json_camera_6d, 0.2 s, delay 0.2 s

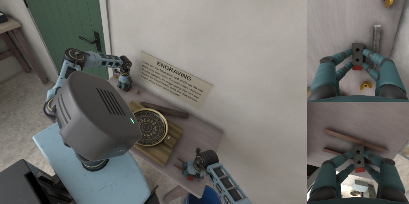R 191 367 808, -12 61 79, 97 23 -2, 21, tips 18 -17 130, 19 20 132, -19 23 130, -19 -15 130. L -203 -105 1116, -13 60 79, 53 -63 57, 21, tips 19 18 131, 19 -19 130, -19 -20 130, -19 18 130. Base. Camera 855, 13 -60 -79
{"right": {"position": [0.191, 0.367, 0.808], "rotation": [0.196, -0.762, 0.618, 0.973, 0.230, -0.025], "gripper": 0.021, "thumb": [0.018, -0.017, 0.130], "index": [0.019, 0.020, 0.132], "middle": [-0.019, 0.023, 0.130], "ring": [-0.019, -0.015, 0.130]}, "left": {"position": [-0.203, -0.105, 1.116], "rotation": [-0.837, -0.493, 0.236, 0.531, -0.629, 0.568], "gripper": 0.021, "thumb": [0.019, 0.018, 0.131], "index": [0.019, -0.019, 0.130], "middle": [-0.019, -0.020, 0.130], "ring": [-0.019, 0.018, 0.130]}, "base": [0.000, 0.000, 0.000]}

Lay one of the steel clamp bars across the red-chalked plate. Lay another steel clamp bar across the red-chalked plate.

{"right": {"position": [0.186, 0.340, 0.792], "rotation": [0.301, -0.728, 0.616, 0.945, 0.315, -0.090], "gripper": 0.006, "thumb": [0.019, -0.009, 0.127], "index": [0.019, 0.002, 0.125], "middle": [-0.019, 0.009, 0.127], "ring": [-0.019, -0.003, 0.126]}, "left": {"position": [-0.197, -0.109, 1.087], "rotation": [-0.838, -0.492, 0.237, 0.530, -0.626, 0.572], "gripper": 0.006, "thumb": [0.019, 0.009, 0.128], "index": [0.019, -0.005, 0.126], "middle": [-0.019, -0.007, 0.126], "ring": [-0.019, 0.004, 0.125]}, "base": [0.000, 0.000, 0.000]}
